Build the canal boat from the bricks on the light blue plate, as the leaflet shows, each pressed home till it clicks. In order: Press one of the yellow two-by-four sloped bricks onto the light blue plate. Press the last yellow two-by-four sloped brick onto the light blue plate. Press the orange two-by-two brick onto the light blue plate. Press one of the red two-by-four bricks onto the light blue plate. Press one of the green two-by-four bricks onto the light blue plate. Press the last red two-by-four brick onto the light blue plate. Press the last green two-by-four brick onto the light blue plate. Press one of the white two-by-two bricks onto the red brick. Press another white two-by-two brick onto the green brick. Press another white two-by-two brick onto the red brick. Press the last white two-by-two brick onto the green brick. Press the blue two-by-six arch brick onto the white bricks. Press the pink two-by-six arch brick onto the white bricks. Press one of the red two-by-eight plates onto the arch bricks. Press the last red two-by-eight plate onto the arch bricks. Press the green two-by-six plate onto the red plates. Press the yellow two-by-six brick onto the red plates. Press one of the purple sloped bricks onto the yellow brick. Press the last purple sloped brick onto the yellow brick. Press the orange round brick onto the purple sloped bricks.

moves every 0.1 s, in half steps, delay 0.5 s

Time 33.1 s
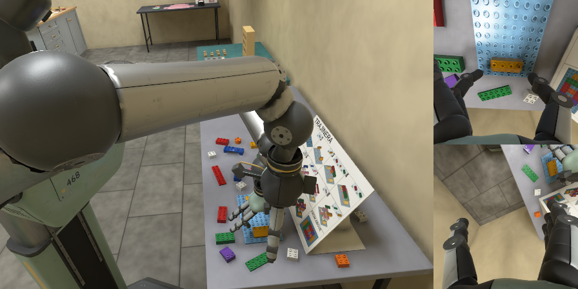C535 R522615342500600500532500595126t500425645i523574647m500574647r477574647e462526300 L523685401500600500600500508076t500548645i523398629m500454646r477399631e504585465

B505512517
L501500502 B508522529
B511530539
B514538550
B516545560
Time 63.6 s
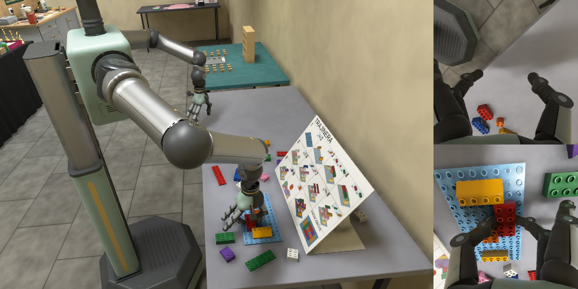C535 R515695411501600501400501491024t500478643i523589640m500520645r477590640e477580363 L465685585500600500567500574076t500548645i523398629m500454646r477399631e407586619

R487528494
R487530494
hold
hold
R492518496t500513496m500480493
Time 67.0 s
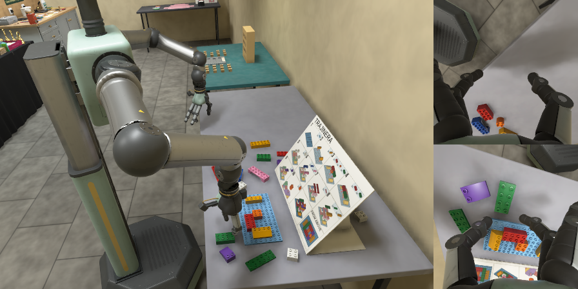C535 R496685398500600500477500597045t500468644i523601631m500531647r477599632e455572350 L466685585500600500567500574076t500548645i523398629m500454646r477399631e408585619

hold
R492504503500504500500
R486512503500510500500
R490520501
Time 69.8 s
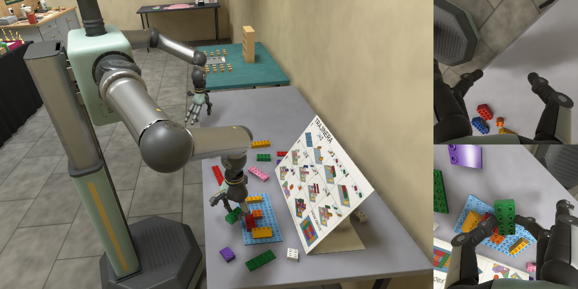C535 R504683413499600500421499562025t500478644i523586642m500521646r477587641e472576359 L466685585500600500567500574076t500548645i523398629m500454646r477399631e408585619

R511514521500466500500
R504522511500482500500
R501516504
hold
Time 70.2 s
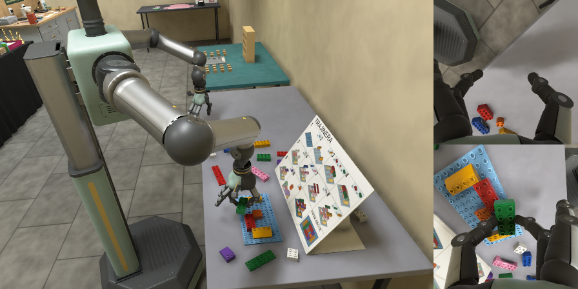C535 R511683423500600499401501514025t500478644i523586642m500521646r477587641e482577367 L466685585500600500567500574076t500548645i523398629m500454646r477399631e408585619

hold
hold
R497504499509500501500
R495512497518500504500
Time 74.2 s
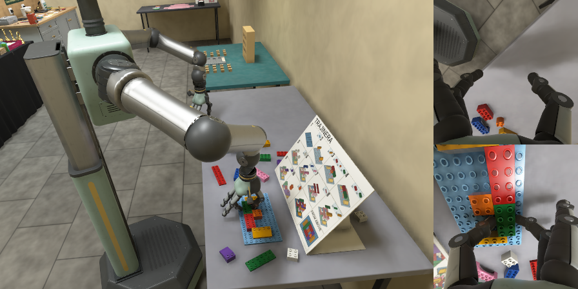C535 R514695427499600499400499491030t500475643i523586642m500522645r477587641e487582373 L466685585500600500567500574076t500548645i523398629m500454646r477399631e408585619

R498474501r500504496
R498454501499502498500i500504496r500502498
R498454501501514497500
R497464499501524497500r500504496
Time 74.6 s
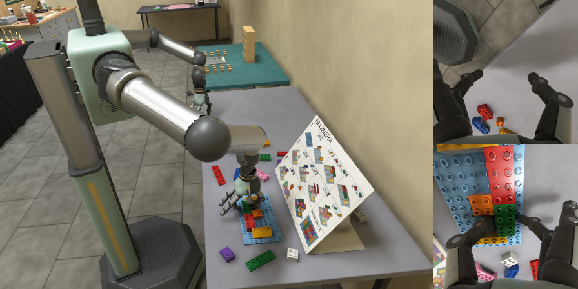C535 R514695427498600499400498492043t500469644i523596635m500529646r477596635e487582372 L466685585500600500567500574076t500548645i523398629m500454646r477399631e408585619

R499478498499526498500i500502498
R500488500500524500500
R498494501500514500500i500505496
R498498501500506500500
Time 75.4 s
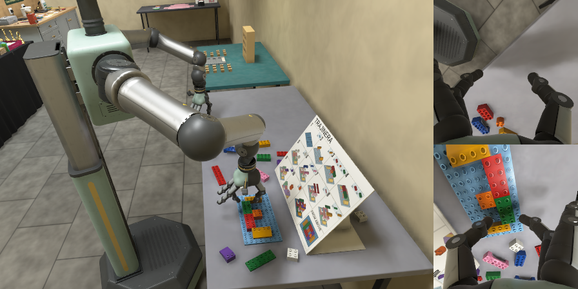C535 R514684427500600500401500512044t500469644i523597634m500530646r477600632e484579369 L466685585500600500567500574076t500548645i523398629m500454646r477399631e408585619

Rt500479505i500493505m500520504r500490507
Rt500465502i500485510m500534502r500482511
Rt500466498i500478512m500535498r500483510
Rt500473496i500482510m500521497r500484508
Rt500485496i500489505m500513497
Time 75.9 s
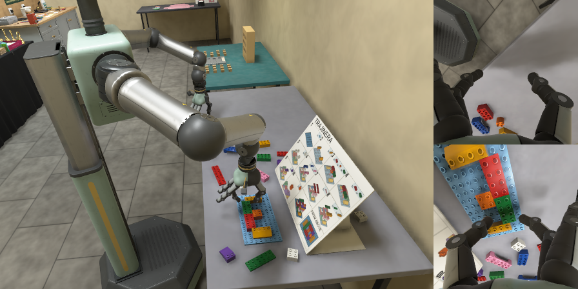C535 R514684427500600500401500513047t500467645i523599632m500531647r477599632e484579369 L466685585500600500567500574076t500548645i523398629m500454646r477399631e408585619

Ri500495502
hold
R497498505500502500500t500500499i500498500m500499499r500497500
R492498526500510500500t500504500i500495500m500495500r500494500
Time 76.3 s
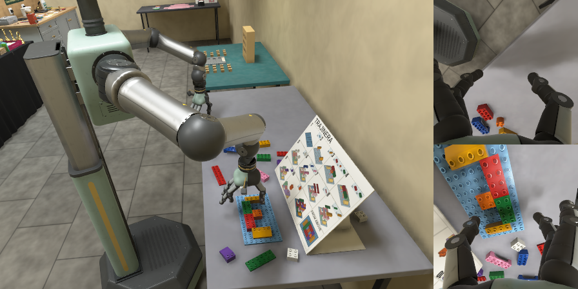C535 R514684427500600500401500513113t500435648i523582643m500566649r477582643e484579369 L466685585500600500567500574076t500548645i523398629m500454646r477399631e408585619

R487498551500522500500t500507500i500492500m500492500r500492500e532504534
R482498580499534498500t500509500i500490500m500490500r500491500e547510552
R481498601499544498500t500510500i500490500m500490500r500490500e558514571
R477498613500548500500t500508500i500490500m500490500r500489500
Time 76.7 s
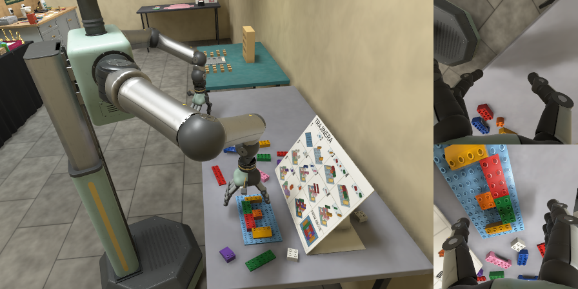C535 R514684427500600500401500513126t500426645i523574647m500574647r477574647e484579369 L466685585500600500567500574076t500548645i523398629m500454646r477399631e408585619

R476496611500550500500t500507500i500489500m500490500r500489500
R475498614500552500500t500506500i500489500m500489500r500489500
R475498614500550500500t500506499i500489500m500489500r500489500e549510608
R476498611500550500500t500507499i500489500m500489500r500489500e543498616
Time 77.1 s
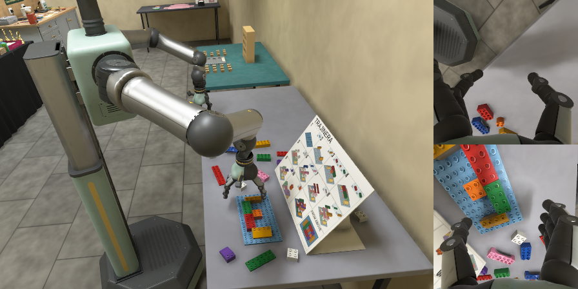C535 R511684440501600500405501532112t500434646i523563647m500563647r477564647e493581380 L466685585500600500567500574076t500548645i523398629m500454646r477399631e408585619

R477496609500550500500t500508500i500489500m500489500r500489500e535486619
R475498609502550499500t500509500i500489500m500489500r500488500e524494616
R476498611502550499500t500510500i500489500m500489500r500489500e516490617
R477498609500550500500t500510500i500495500m500495500r500495500e507492616
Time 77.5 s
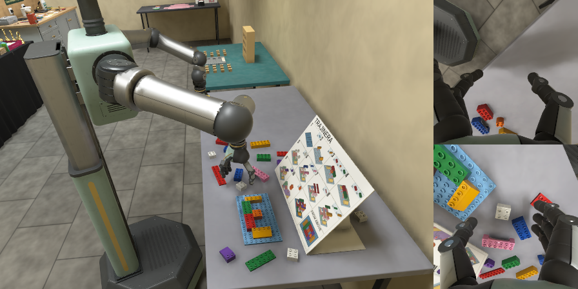C535 R506684465500600499424501565091t500442646i523550647m500551647r477550647e504585401 L466685585500600500567500574076t500548645i523398629m500454646r477399631e407585619

R478496611500550500500t500510500i500495500m500495500r500496500e496506615
R476498611500550500500t500510500e488500616
R477498609502550499500t500506500i500499500m500499500r500499500e480500612
R478496611502550499500t500507499i500495499m500495499r500495499e472508606
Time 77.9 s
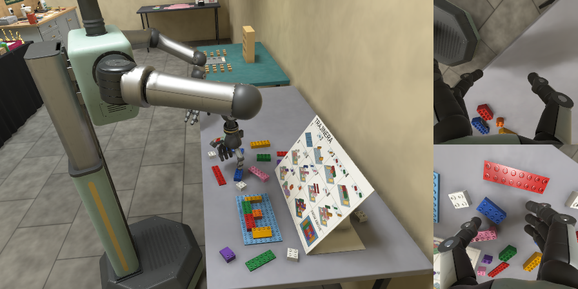C535 R502684489500600499452501588069t500451645i523537647m500538647r477537647e510583427 L466685585500600500567500574076t500548645i523398629m500454646r477399631e407585619

R475498609502550499500t500502500i500499500m500499500r500499500e465516602
R477502601502546499500t500504500e461504597
R480504587502540499500m500501500e460498587
R490512558502526499500i500501500r500501500
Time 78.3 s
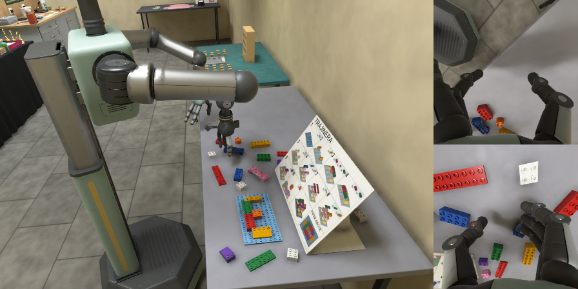C535 R497684514500600499488501599053t500462645i523532647m500532647r477532647e508582452 L466685585500600500567500574076t500548645i523398629m500454646r477399631e407585619

R494522532502514499500
R499516509
R500504500
hold
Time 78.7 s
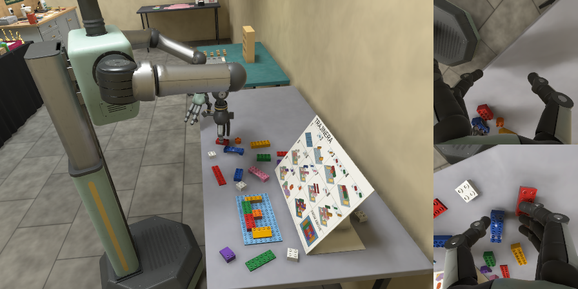C535 R492684537500600499524501597047t500466645i523530647m500530647r477530647e500583473 L465685585500600500567500574076t500548645i523398629m500454646r477399631e407585619

R499498496500500500500
R499500496
R503516497500502500500
R509534495502502499500t500502500i500498500m500498500r500498500
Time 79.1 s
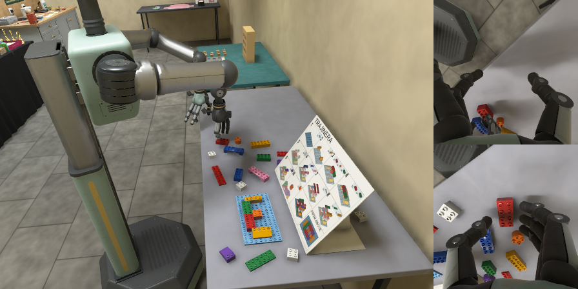C535 R491688544500600500533500594046t500467645i523531647m500531647r477531647e497586477 L466685585500600500567500574076t500548645i523398629m500454646r477399631e408585619

R507536496t500506500i500494500m500495500r500494500
R503528495t500509500i500491500m500491500r500491500
R497516497t500511500i500489500m500489500r500489500
Rt500503499i500498499m500498499r500498499
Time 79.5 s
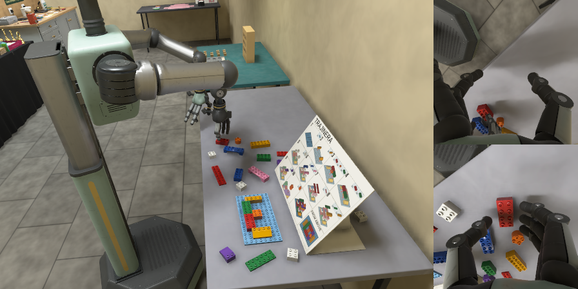C535 R492689544500600500534500594046t500467645i523531647m500531647r477531647e497587477 L465685585500600500567500574076t500548645i523398629m500454646r477399631e407585619

Rt500512496i500494498m500495498r500494498
Rt500521492i500490497m500490497r500490497
Rt500527488i500485496m500486496r500486496
hold
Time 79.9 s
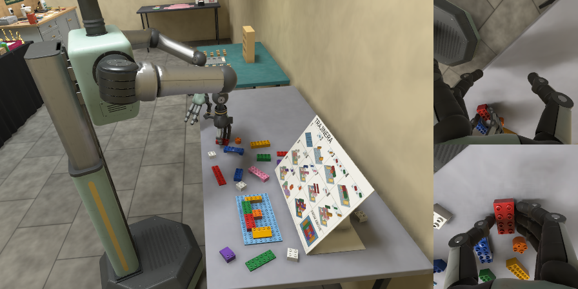C535 R493696543500600500534500594030t500475645i523523647m500523647r477523647e496591477 L466685585500600500567500574076t500548645i523398629m500454646r477399631e407585619

Ri500485495m500485495r500485495
hold
hold
R501496496
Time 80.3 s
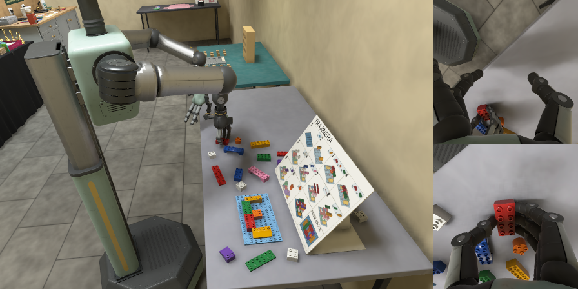C535 R493696543500600501534500594026t500478644i523522646m500522646r477522646e496591477 L465685585500600500567500574076t500548645i523398629m500454646r477399631e407585619

hold
R499498496
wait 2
R502474487499502498500
R508450472499506498500
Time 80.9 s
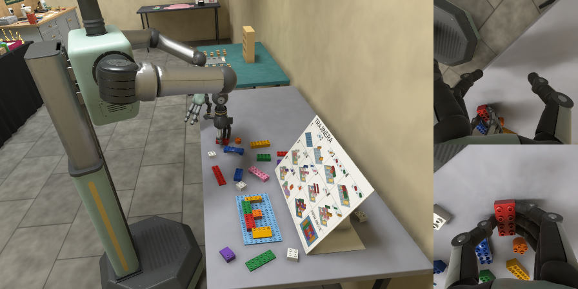C535 R493696543500600501534500594026t500478644i523522647m500522646r477522646e496591477 L465685585500600500567500574076t500548645i523398629m500454646r477399631e407585619

R516446448500514500500e535464448
R520460422501520502500
R527474398501524502500
R532488382500528500500
R533496379500530500500
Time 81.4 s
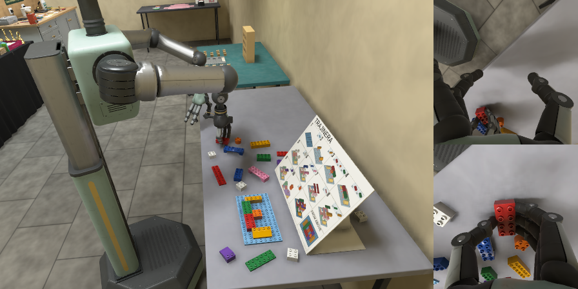C535 R494690541501600500536499593026t500478644i523522647m500522646r477522646e498588474 L465685585500600500567500574076t500548645i523398629m500454646r477399631e407585619

R533496379500532500500e520494382
R533496379500530500500e511488382
R535496377500530500500e502492379
R533498377501530502500e492494382
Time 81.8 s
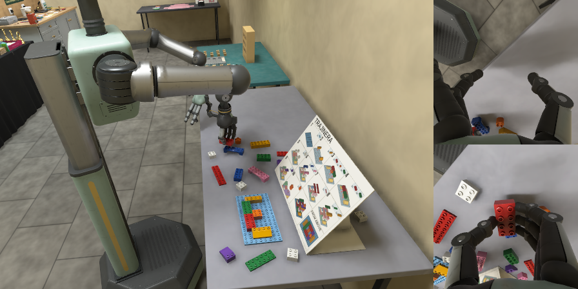C535 R499685520501600501552499586026t500478644i523522647m500522646r477522646e508584453 L466685585500600500567500574076t500548645i523398629m500454646r477399631e407585619

R533498379500530500500e484492389
R535496379500530500500e475490388
R533496379500530500500e468488392
R535496377500530500500e461488397
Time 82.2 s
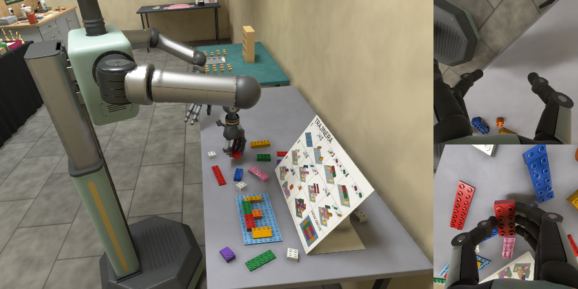C535 R507684494501600501570498571026t500478644i523521647m500522646r477522646e510583426 L465685585500600500567500574076t500548645i523398629m500454646r477399631e407585619

R535496379500530500500e456492405
R535496379500532500500e452490413
R533498377500532500500e451486422
R533496379499530498500
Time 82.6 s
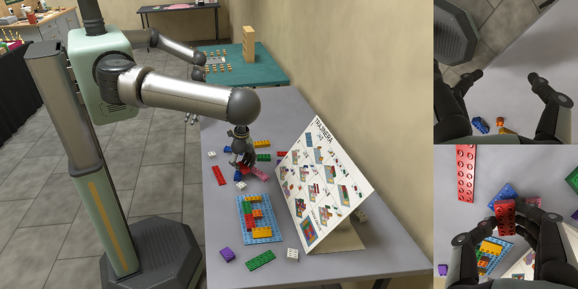C535 R515684467501600502585498553026t500478644i523521647m500522646r477522646e505581401 L466685585500600500567500574076t500548645i523398629m500454646r477399631e407585619

R533496379499530498500
R532500386500528500500
R527504403500524500500
R517514437497516499500
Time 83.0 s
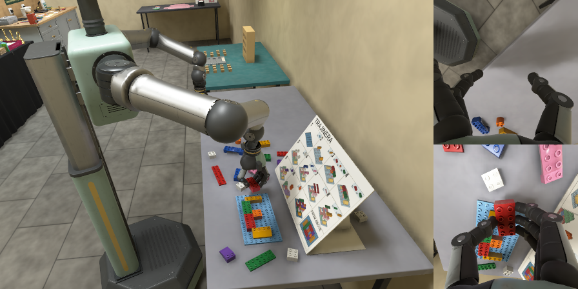C535 R523683441501600502595498532026t500478644i523521647m500522646r477522646e494578380 L466685585500600500567500574076t500548645i523398629m500454646r477399631e407585619

R508522468497510499500
R503516489
R499504498
hold
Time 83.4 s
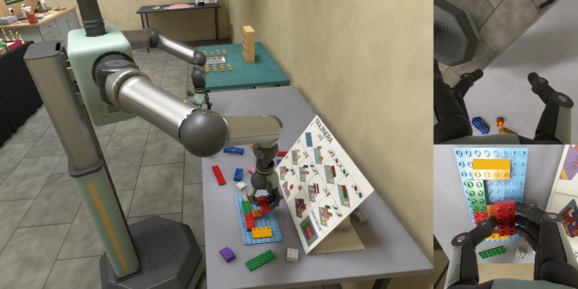C535 R530683416502600502599498512026t500478644i523521647m500522646r477522646e484577368 L466685585500600500567500574076t500548645i523398629m500454646r477399631e407585619

hold
hold
hold
R497498503
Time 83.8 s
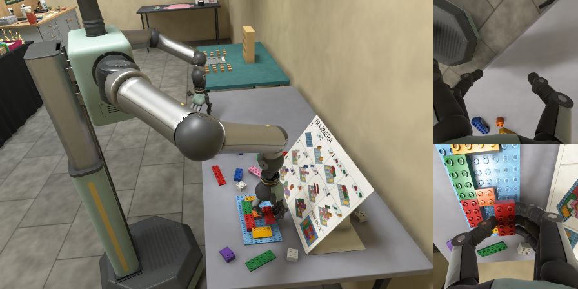C535 R531687412502600501600498507026t500478644i523521647m500522646r477522646e483578368 L466685585500600500567500574076t500548645i523398629m500454646r477399631e407585619

hold
Rt500524490i500484494
R499496503
R499496503502500499500
R498498501
R498504501
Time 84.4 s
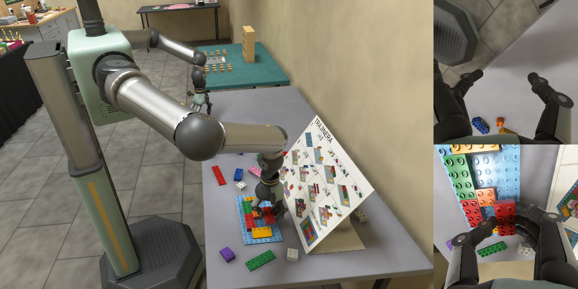C535 R531687412502600501600498507026t500478644i523521647m500522646r477522646e483578368 L466685585500600500567500574076t500548645i523398629m500454646r477399631e407585619

R499508504
R499514504
R500516500
R497516499
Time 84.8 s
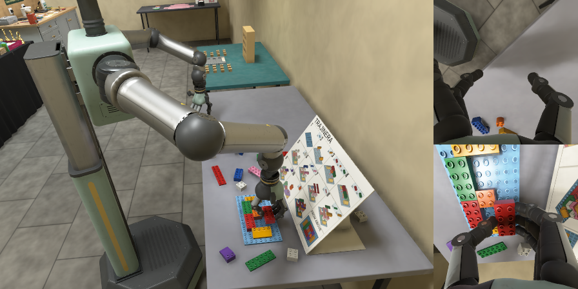C535 R531687412502600501600497507026t500478644i523521646m500521646r477521646e483578368 L466685585500600500567500574076t500548645i523398629m500454646r477399631e407585619

R495516497
hold
hold
hold
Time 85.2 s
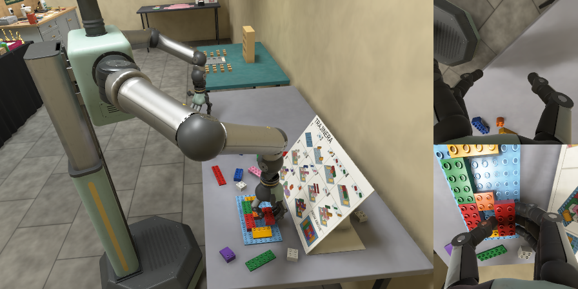C535 R531690413502600501600498507026t500478644i523521646m500521646r477521646e484579369 L466685585500600500567500574076t500548645i523398629m500454646r477399631e407585619

R498500501
R498504501
R497506499
R497506499
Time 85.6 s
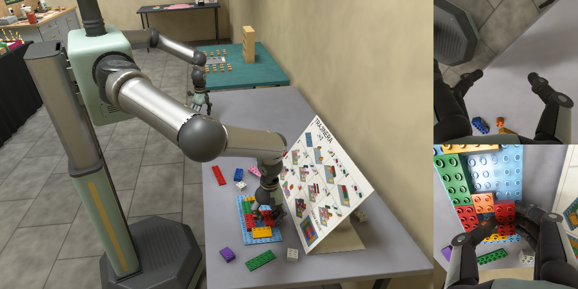C535 R531692413502600501600497507026t500478644i523521646m500521646r477521646e484579369 L466685585500600500567500574076t500548645i523398629m500454646r477399631e407585619

R495510497
R493518498
R490526495
R487534494t500526489i500486496m500486496r500486496
R487532494
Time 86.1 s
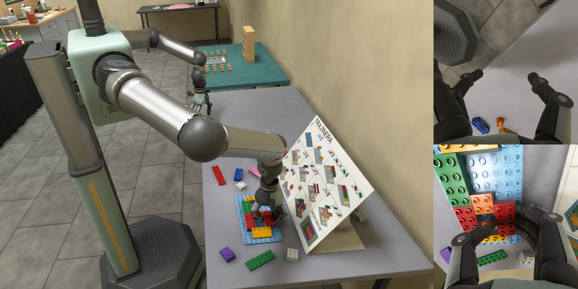C535 R531694412502600501600497507026t500478644i523521646m500521646r477521646e484580369 L466685585500600500567500574076t500548645i523398629m500454646r477399631e407585619

hold
R489532493
hold
R489530493t500518493i500488497m500489497r500488497
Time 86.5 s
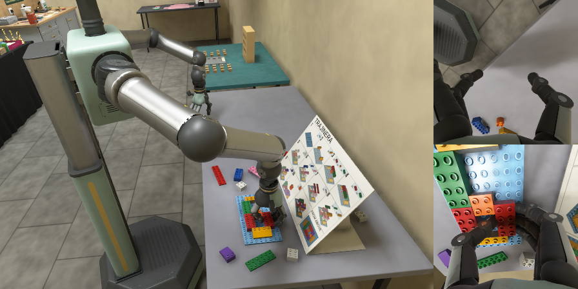C535 R531695412504600502600496507025t500479644i523522646m500522646r477522646e484580370 L465685585500600500567500574076t500548645i523398629m500454646r477399631e408585619

R494518496t500506498i500496499m500496499r500496499
R497506499t500499500i500500501m500500501r500500501e509494508
R499500498i500501500m500501500r500501500e509494508
R498498501e506500506
R498498501500500500500t500501500i500501500m500501500r500502500
Rt500498500i500503500m500503500r500503500
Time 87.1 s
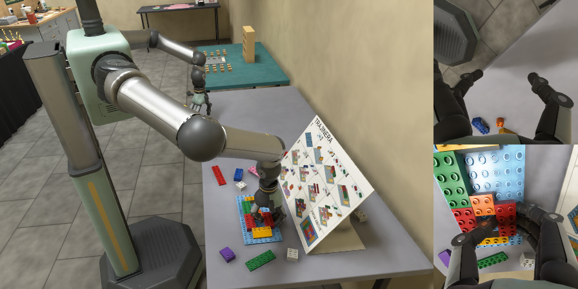C535 R531695412503600501600497507026t500479643i523522646m500523646r477523646e485581370 L465685585500600500567500574076t500548645i523398629m500454646r477399631e408585619

Rt500493500i500507500m500506500r500507500
R498498501t500491501i500506500r500505500
Rt500493501m500503500
Rt500497501i500501500
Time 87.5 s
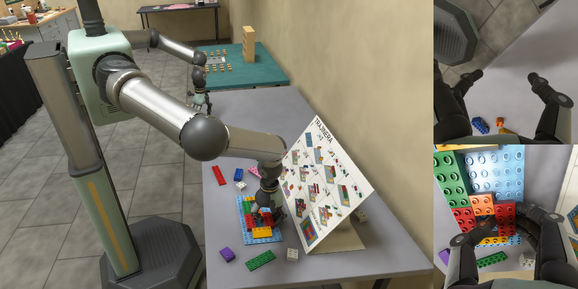C535 R531695412502600501600498507030t500477644i523524647m500524646r477524646e485580370 L466685585500600500567500574076t500548645i523398629m500454646r477399631e408585619

R498494501t500498501i500501500m500501500r500501500
R498474501
R499452503500498500500t500499500
R496452514500494500500m500501500
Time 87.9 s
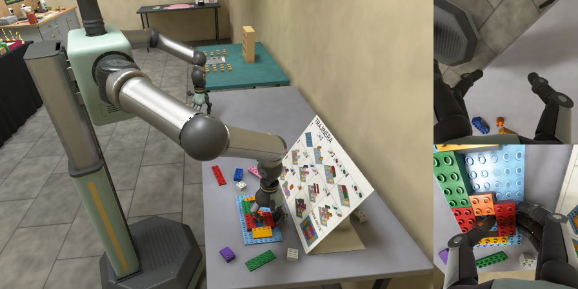C535 R531695412502600501600498508041t500471644i523530647m500529646r477530646e485580370 L466685585500600500567500574076t500548645i523398629m500454646r477399631e407585619

R494462532500486500500
R490480558498474501500
R488492584498464501500
R487496599500458500500
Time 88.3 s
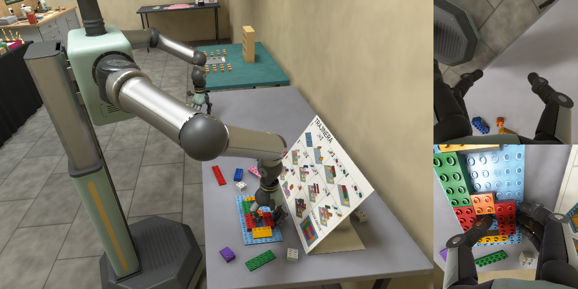C535 R531691413502600501600498508044t500468645i523531647m500530646r477530646e484578369 L466685585500600500567500574076t500548645i523398629m500454646r477399631e407585619

R485496606500454500500e554502566
R485498606500454500500
R488496609500454500500
R493498606501456502500
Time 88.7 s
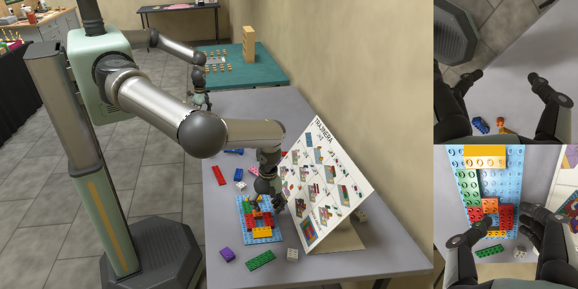C535 R530685422502600501598498522045t500468645i523531647m500531646r477531646e488578373 L465685585500600500567500574076t500548645i523398629m500454646r477399631e408585619

R498498608501454502500
R502498607500454500500
R504496608500456500500e537498604
R512496606500456500500
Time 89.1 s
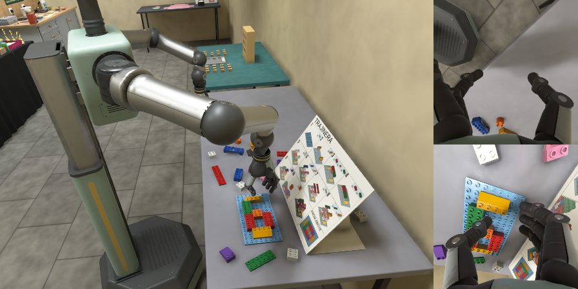C535 R527684445501600502585498553045t500468645i523531647m500531646r477531646e499579387 L466685585500600500567500574076t500548645i523398629m500454646r477399631e407585619

R520496603499456498500
R526496603500456500500
R531496599500456500500
R535500587500460500500
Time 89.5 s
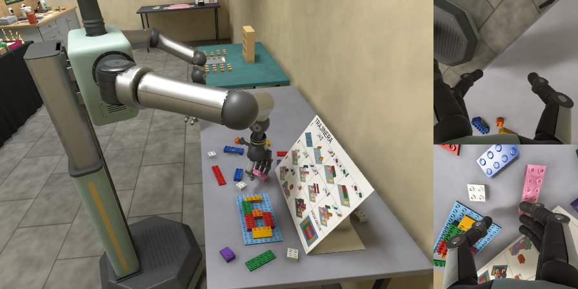C535 R527684469500600502561499579045t500468645i523531647m500531646r477531646e508579408 L466685585500600500567500574076t500548645i523398629m500454646r477399631e407585619

R535504575502466499500
R525514549501478497500
R511522521499490498500e490508546
R504516507
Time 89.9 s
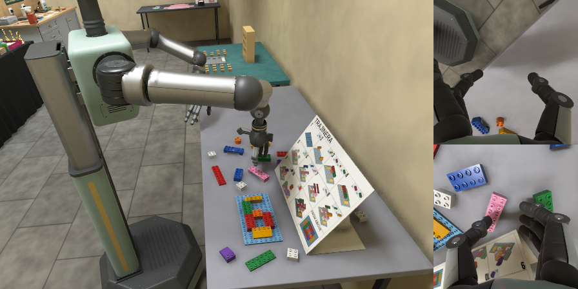C535 R532684492499600501532500595045t500468645i523531647m500531646r477531646e511579432 L466685585500600500567500574076t500548645i523398629m500454646r477399631e407585619

R500504500502498499500
hold
hold
hold
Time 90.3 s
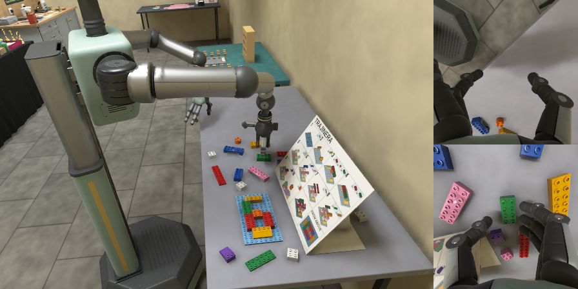C535 R539686506499600500511500599045t500468645i523531647m500531646r477531646e509581447 L466685585500600500567500574076t500548645i523398629m500454646r477399631e407585619

hold
R499498496
R498498494
hold
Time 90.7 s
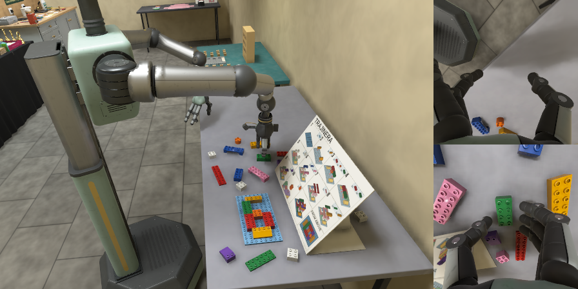C535 R539688506499600501509499600045t500468645i523531647m500531646r477531646e509581447 L465685585500600500567500574076t500548645i523398629m500454646r477399631e407585619

hold
hold
R501516497499502498500
R503534497t500502500i500498500m500499500r500499500
R501538497t500505500i500494500m500495500r500495500
